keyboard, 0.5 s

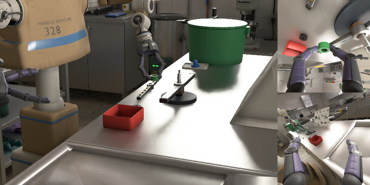R -288 362 1279, 89 14 44, 37 34 -86, 126, tips 0 -74 146, 0 74 147. L 59 470 1793, 22 85 -47, 91 0 42, 27, tips 0 22 146, 0 -21 146. Base. Camera 585, 0 29 96, 100 0 0

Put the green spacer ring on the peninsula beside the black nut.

R> s1 L> a30 f81 s15 e1 x15
